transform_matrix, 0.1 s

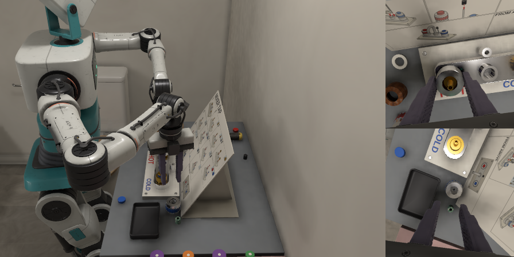R 351 -320 149, 0 0 -100, 100 8 0, 36. L 364 -48 73, -1 0 -100, -18 -98 0, 49. Base. Camera 222 -1113 840, 20 82 -53, 98 -22 3
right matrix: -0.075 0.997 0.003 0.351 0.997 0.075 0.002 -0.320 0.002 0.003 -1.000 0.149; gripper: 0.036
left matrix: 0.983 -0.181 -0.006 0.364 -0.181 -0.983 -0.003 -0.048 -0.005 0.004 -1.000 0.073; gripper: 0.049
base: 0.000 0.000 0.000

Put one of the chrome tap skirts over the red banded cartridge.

left matrix: 0.983 -0.182 -0.005 0.364 -0.182 -0.983 -0.004 -0.048 -0.005 0.005 -1.000 0.063; gripper: 0.043
